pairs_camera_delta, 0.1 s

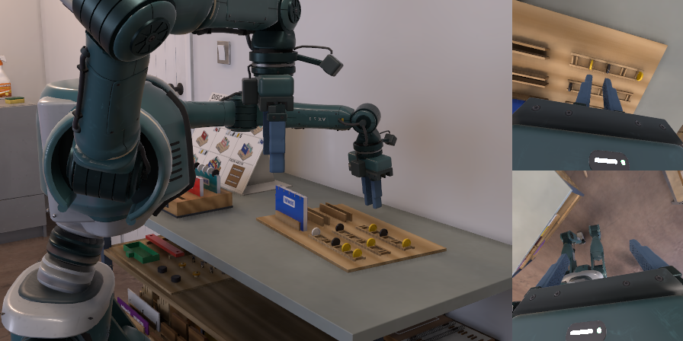R 26 -23 988, 0 97 23, 6 23 -97, 110. L 283 75 1613, 13 94 32, 48 22 -85, 20. Base. Camera 546, 0 -97 -23

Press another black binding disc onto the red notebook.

R: position x=+0 y=+0 z=+0 | L: position x=+20 y=+31 z=-6 rotation rx=+0.2 ry=+0.7 rz=-0.5 | base forward=+0 left=+0 turn_left=+0.0
